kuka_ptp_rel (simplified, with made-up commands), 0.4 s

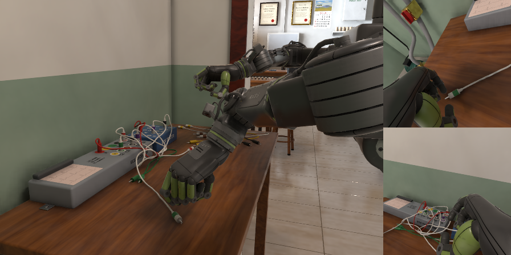R joints 92 56 -94 131 27 -45 105, 476 -59 203, 28 59 -76, 92 6 38, 13, tips 17 27 106, 17 67 108, 7 43 74, -10 40 66, -22 39 59. L joints 83 74 -103 133 38 -86 114, 396 332 33, 6 -5 -100, -70 -71 0, 13, tips 17 -27 107, 17 -67 108, 7 -43 74, -10 -40 66, -22 -39 60. Torso joints 337. Base. Camera 202 892 333, 31 -92 -23, -95 -32 1

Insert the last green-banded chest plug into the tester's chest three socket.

R: PTP_REL {A1 0.01, A2 0.06, A3 -0.01, A4 -0.04, A5 0.04, A6 0.09, A7 -0.06}
R: GRIP(13.0)
L: PTP_REL {A1 -0.35, A2 -0.21, A3 -0.14, A4 -0.12, A5 -0.38, A6 0.11, A7 0.32}
L: GRIP(13.0)
